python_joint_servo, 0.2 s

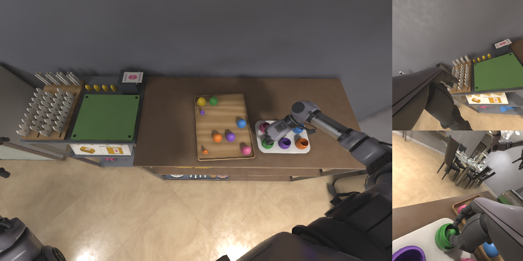R joints -21 60 90 99 -74 -103, 262 -492 59, 0 0 -100, 0 100 0, 7, tips 15 31 124, 22 62 125, 5 43 68, -12 41 60, -27 39 55. L joints 37 28 99 28 -97 4, 594 426 366, 0 0 -100, -100 0 0, 96, tips 15 12 123, 26 -105 124, 5 -106 125, -16 -106 122, -40 -102 103. Torso joints 662. Camera 210 -28 851, 33 -19 -92, -49 -87 0
right.servo_j([-0.363, 1.051, 1.572, 1.729, -1.284, -1.797])
right.gripper.move(0.007)
right.move_thumb(0.015, 0.031, 0.124)
right.move_index(0.022, 0.062, 0.125)
right.move_middle(0.005, 0.043, 0.068)
right.move_ring(-0.012, 0.041, 0.060)
right.move_little(-0.027, 0.039, 0.055)
left.servo_j([0.645, 0.493, 1.720, 0.497, -1.701, 0.071])
left.gripper.move(0.096)
left.move_thumb(0.015, 0.012, 0.123)
left.move_index(0.026, -0.105, 0.124)
left.move_middle(0.005, -0.106, 0.125)
left.move_ring(-0.016, -0.106, 0.122)
left.move_little(-0.040, -0.102, 0.103)
torso.move(0.662)

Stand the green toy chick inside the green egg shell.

right.servo_j([-0.390, 1.095, 1.603, 1.768, -1.256, -1.783])
right.gripper.move(0.017)
right.move_thumb(0.014, 0.024, 0.125)
right.move_index(0.022, 0.068, 0.126)
right.move_middle(0.005, 0.043, 0.069)
right.move_ring(-0.011, 0.041, 0.060)
left.servo_j([0.645, 0.492, 1.720, 0.497, -1.701, 0.071])
